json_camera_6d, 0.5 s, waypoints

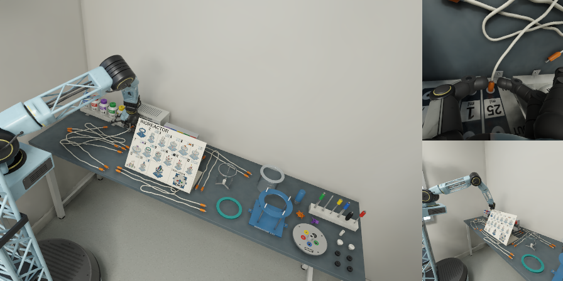R -535 -79 1827, -26 56 78, -89 -46 4, 15, tips 0 -20 158, 30 125 157, 0 18 160, -30 125 157. Base. Camera 2015, 17 -76 -62
{"arm": {"position": [-0.535, -0.079, 1.827], "rotation": [-0.383, 0.683, -0.622, -0.886, -0.463, 0.036], "gripper": 0.015, "thumb": [0.000, -0.020, 0.158], "index": [0.030, 0.125, 0.157], "middle": [0.000, 0.018, 0.160], "ring": [-0.030, 0.125, 0.157]}, "base": [0.000, 0.000, 0.000]}

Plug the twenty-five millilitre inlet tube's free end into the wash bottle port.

{"arm": {"position": [-0.536, -0.095, 1.798], "rotation": [-0.389, 0.675, -0.627, -0.883, -0.467, 0.045], "gripper": 0.017, "thumb": [0.000, -0.021, 0.158], "index": [0.030, 0.125, 0.157], "middle": [0.000, 0.019, 0.160], "ring": [-0.030, 0.124, 0.157]}, "base": [0.000, 0.000, 0.000]}
